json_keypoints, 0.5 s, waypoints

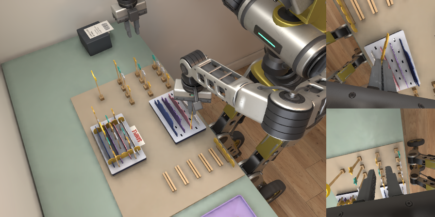R 398 -361 215, 0 0 -100, -100 1 0, 20. L 367 1 136, 0 0 -100, 79 -61 0, 1. Base. Camera 684 481 920, -24 -55 -80, -88 47 -6
{"right": {"points": [398.4, -361.9, 335.5, 418.5, -361.5, 215.4, 378.1, -361.2, 215.5]}, "left": {"points": [367.0, 0.9, 256.5, 375.0, -5.1, 136.4, 358.4, 7.7, 136.5]}, "base": [0.0, 0.0, 0.000]}

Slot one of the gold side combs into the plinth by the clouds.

{"right": {"points": [398.4, -361.9, 335.7, 418.5, -361.4, 215.7, 378.1, -361.1, 215.7]}, "left": {"points": [380.7, -130.0, 274.9, 383.6, -139.8, 154.9, 377.2, -120.6, 154.9]}}
